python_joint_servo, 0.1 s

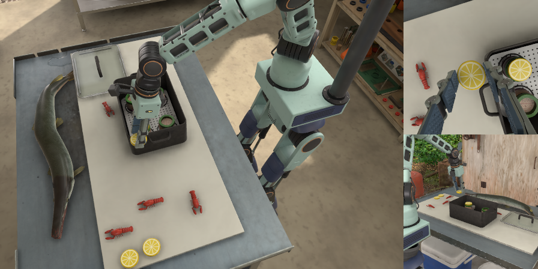R joints -43 32 -43 100 29 43 -11, 588 91 167, 27 0 -96, -1 -100 -1, 46. Torso joints 429. Base. Camera 608 697 957, -21 -56 -81, -94 33 1
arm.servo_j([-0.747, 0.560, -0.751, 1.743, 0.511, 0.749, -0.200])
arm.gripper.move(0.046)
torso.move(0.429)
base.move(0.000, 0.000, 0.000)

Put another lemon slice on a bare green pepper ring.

arm.servo_j([-0.754, 0.456, -0.778, 1.892, 0.468, 0.695, -0.246])
arm.gripper.move(0.045)
